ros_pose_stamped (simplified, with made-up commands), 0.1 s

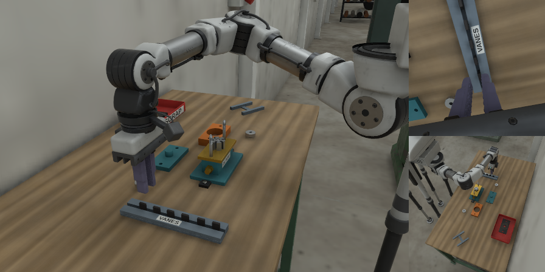R 636 216 958, -1 0 -100, 2 100 0, 16. Base. Camera 321 667 1316, 35 -83 -43, -92 -38 -2
pose: {position: {x: 0.6364, y: 0.2164, z: 0.9583}, orientation: {x: -0.011, y: -1.000, z: 0.001, w: 0.004}}
gripper: {position: 0.0160}
base: {forward: 0.0000, left: 0.0000, turn_left: 0.000}

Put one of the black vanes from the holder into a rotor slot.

pose: {position: {x: 0.6378, y: 0.2183, z: 0.9345}, orientation: {x: -0.009, y: -1.000, z: -0.001, w: 0.003}}
base: {forward: -0.0001, left: 0.0000, turn_left: 0.000}
